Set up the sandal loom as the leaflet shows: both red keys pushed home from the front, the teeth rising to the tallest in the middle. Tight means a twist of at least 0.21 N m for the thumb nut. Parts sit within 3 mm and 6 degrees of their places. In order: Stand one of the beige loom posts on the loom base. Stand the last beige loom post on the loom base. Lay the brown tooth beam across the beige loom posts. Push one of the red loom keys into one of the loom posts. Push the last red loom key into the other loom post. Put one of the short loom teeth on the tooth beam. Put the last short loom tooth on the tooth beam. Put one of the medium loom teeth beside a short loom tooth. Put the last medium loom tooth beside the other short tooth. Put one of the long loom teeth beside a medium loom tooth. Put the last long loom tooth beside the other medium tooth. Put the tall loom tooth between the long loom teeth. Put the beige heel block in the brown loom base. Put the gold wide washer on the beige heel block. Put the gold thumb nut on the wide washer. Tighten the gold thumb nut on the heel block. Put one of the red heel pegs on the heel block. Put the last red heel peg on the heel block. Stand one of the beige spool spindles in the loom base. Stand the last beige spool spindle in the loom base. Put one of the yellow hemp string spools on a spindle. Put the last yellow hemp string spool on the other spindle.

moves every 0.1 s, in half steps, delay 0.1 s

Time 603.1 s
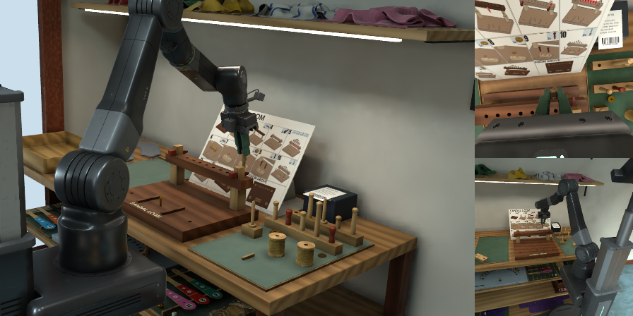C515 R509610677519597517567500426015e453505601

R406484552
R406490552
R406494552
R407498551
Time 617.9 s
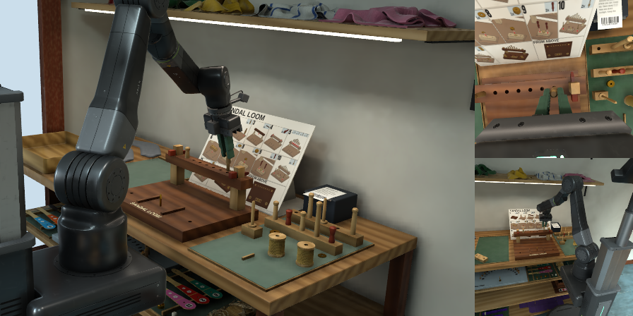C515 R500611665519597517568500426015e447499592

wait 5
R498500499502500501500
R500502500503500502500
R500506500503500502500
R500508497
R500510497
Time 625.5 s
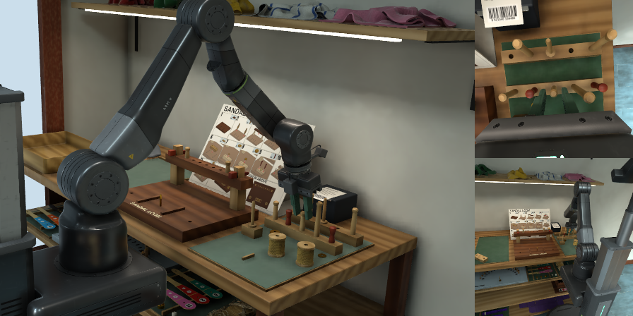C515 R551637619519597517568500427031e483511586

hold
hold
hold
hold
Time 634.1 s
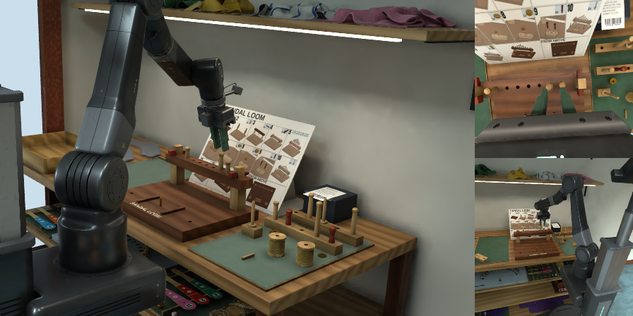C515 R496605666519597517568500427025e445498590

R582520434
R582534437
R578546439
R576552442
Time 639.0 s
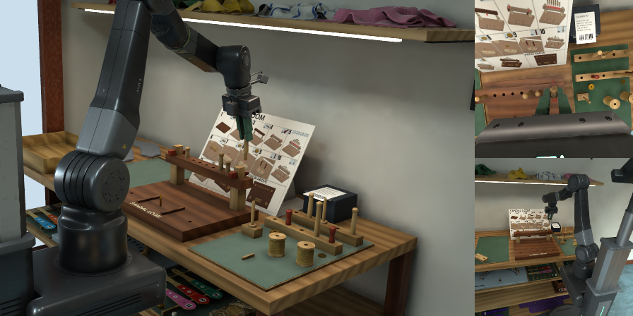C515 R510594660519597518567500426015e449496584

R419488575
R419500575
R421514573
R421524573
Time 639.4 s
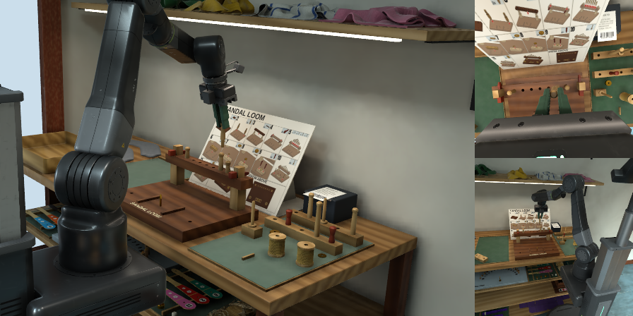C515 R493591676519597517567500426015e443498591

R425536567
R434542558
R453542540
R472538524
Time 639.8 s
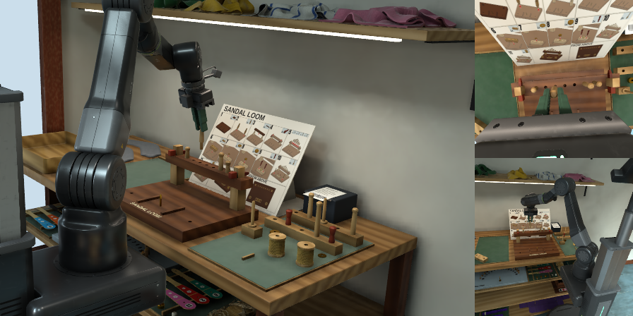C515 R475600692519597517567500426015e437504604

R488528509
R496518502
R498510496
hold
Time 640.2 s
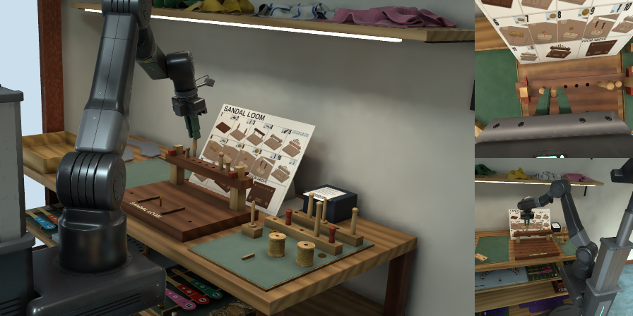C515 R473605695519597518567501426015e437506606

hold
R501496498
hold
hold
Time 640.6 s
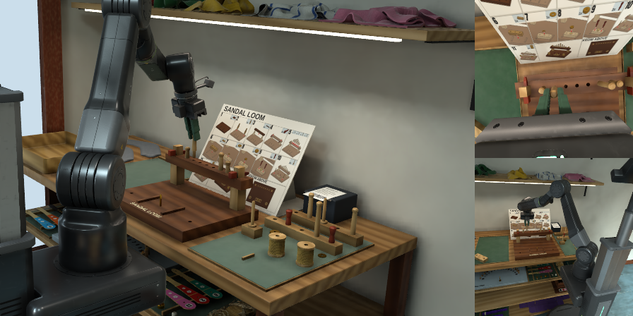C515 R473606695519597518567501426015e437506606

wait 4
R498500496
R498502493
R499504494501500498500
R500506497
R500510497
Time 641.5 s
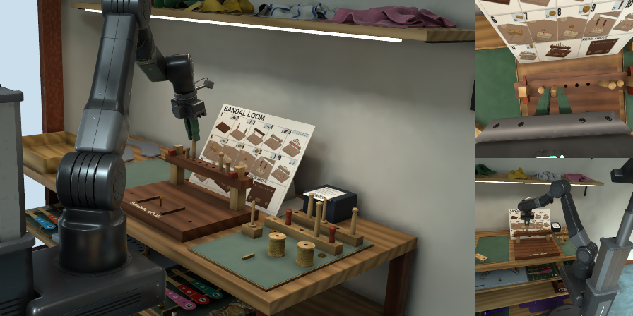C515 R473606694519597518567501426015e436506606

R500510497
R501508496
R500508497
R500510497
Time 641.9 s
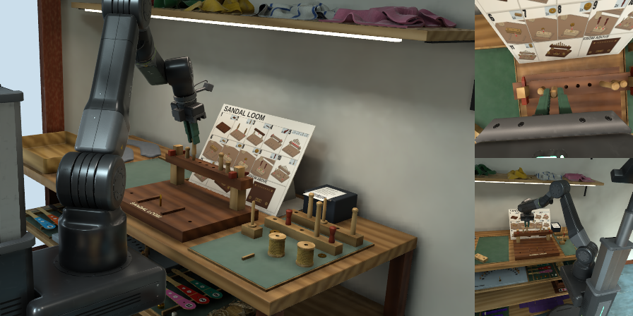C515 R473609694519596518567500426015e437507607

R500510497
R500510497
R500508497
R500508497
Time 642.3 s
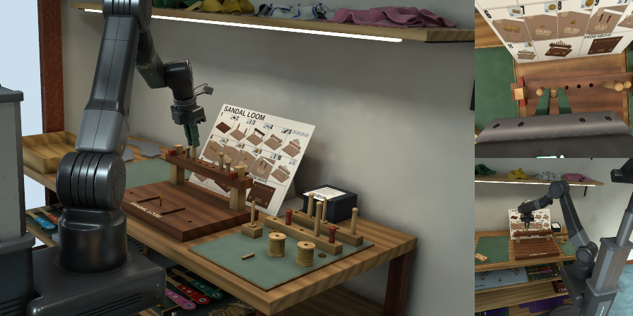C515 R472611694519596518567500426015e437507608

R500508497
R500510497
R500510497
hold
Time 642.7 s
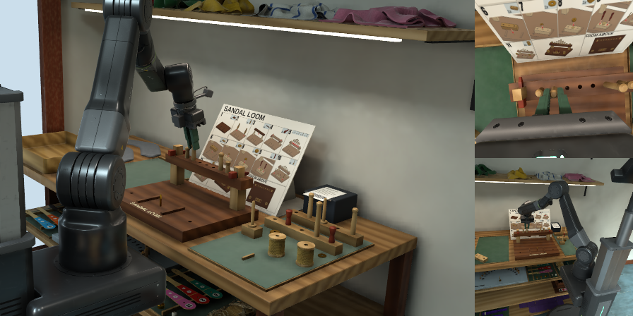C515 R472614694519596518567500426015e437508609

hold
R501498498500500500500
hold
hold
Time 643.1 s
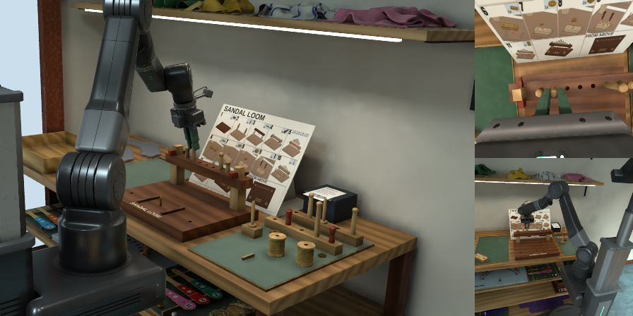C515 R473613694520596518567500426015e437508609

hold
R500498497500500500510
hold
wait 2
R499494494
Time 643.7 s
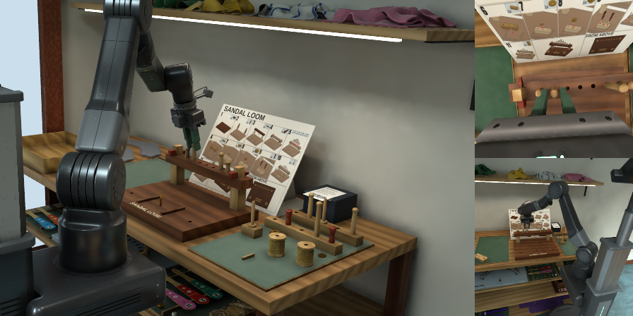C515 R472614695519596518567500426025e437508609

R494478491
R496460485
R508444476
R531442466500500500506
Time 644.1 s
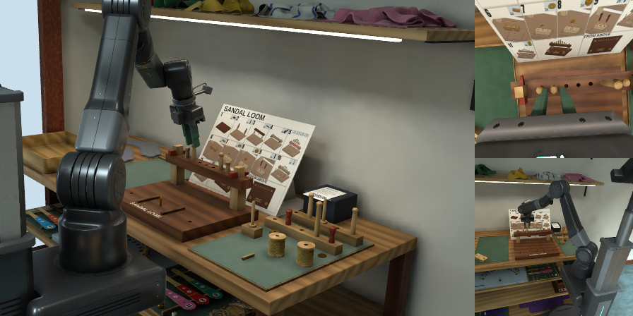C515 R472609693519596518567500426025e436506607

R561456455
R584474448
R592490447
R594500445
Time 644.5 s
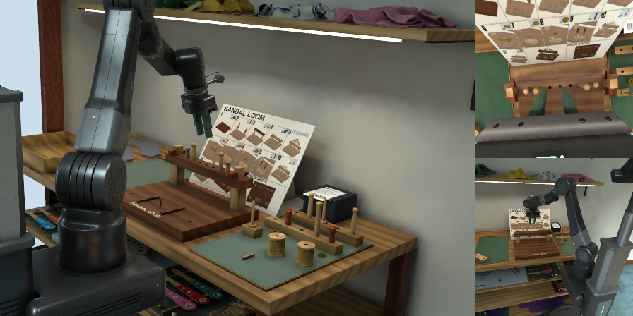C515 R484600685519596518567500426031e440501598

R594508445
R594514445
R592520447
R592522447
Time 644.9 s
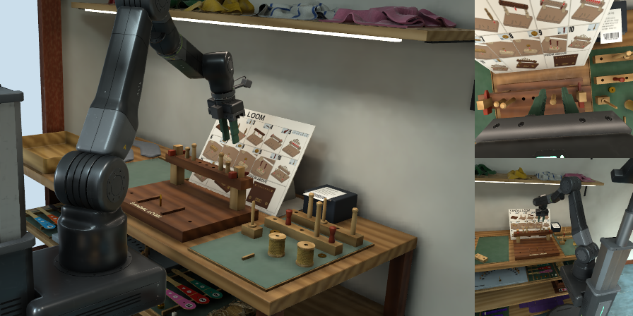C515 R504602674519596518567501426031e449501595

R590526447500500500500
R588528449
R588530449
R588530449498500499500
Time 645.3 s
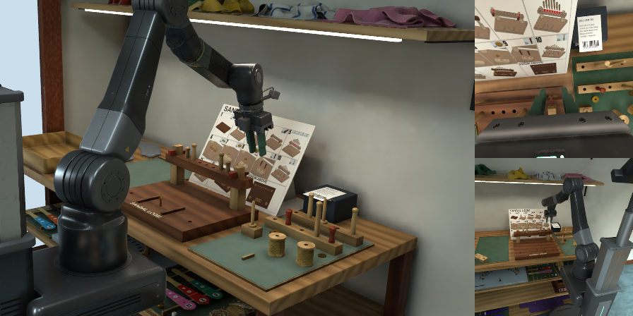C515 R526609662519597518568501426031e462504594

R590532447
R588532449
R587532450
R579530454
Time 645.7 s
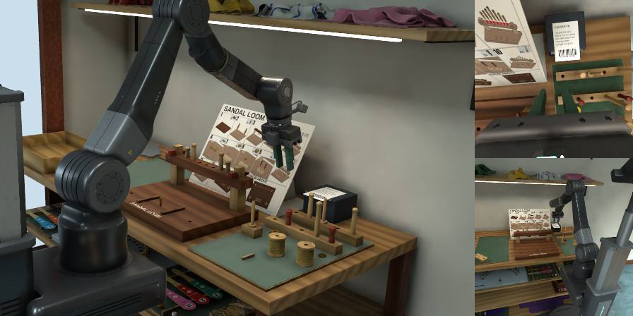C515 R543615653519597517568500426031e471508594

R563522462
R545514474
R529510482
R517506488
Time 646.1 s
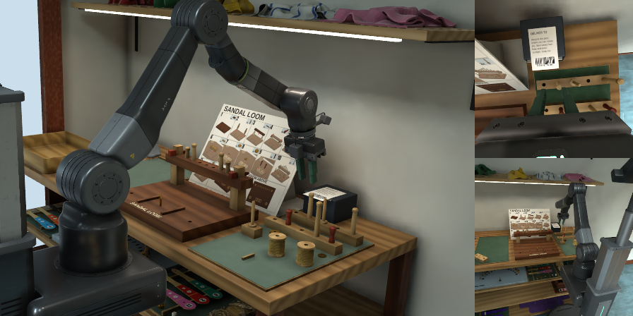C515 R557620645519597517568500426031e480513594

R508502493
hold
hold
hold
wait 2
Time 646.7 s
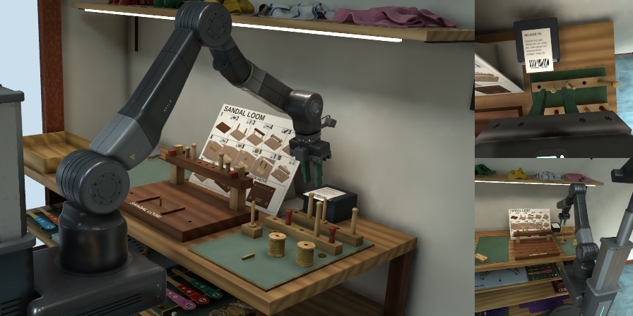C515 R560621643519597517568500426031e482514594

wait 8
R496516499500498500500
R496534499
R496540499
R497534500
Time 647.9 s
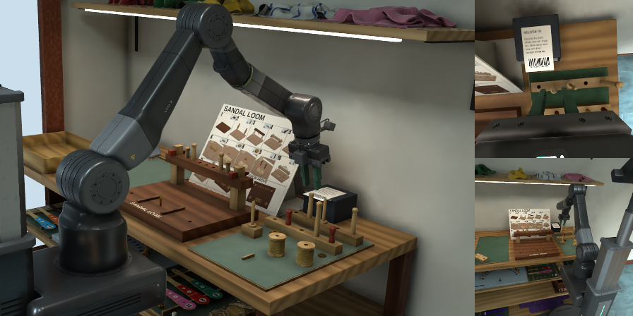C515 R560626643519597517568500427031e484516595

R498526499
R498518499
R498510499
R498506499500500500470
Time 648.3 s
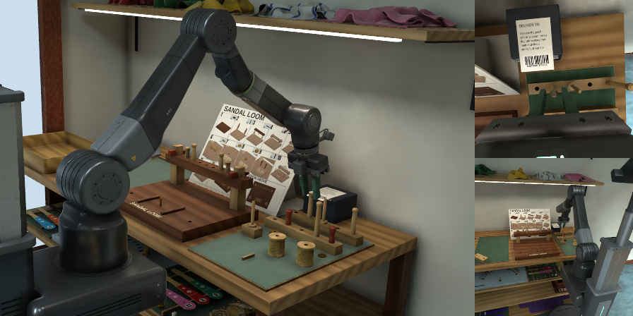C515 R559631643519597517568500427031e485518597

hold
R498500499
R498500499
hold
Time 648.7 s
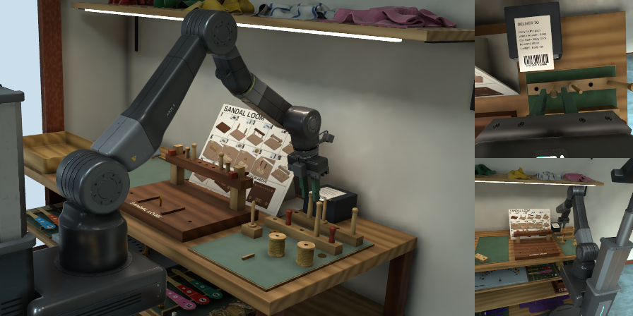C515 R559632643519597517568500427018e485518597

hold
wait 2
R498482499
R498462499
R493442502
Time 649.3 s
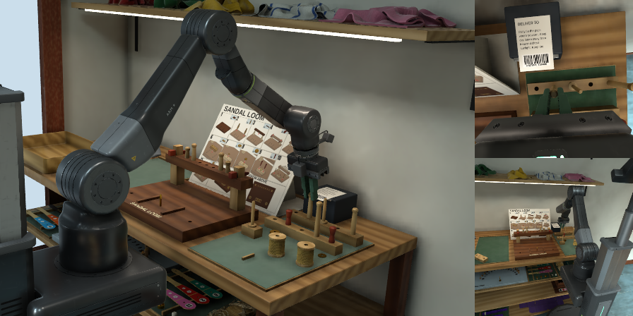C515 R559631643519597517568500427015e485518597

R482434507
R459432522
R436434535
R420442543
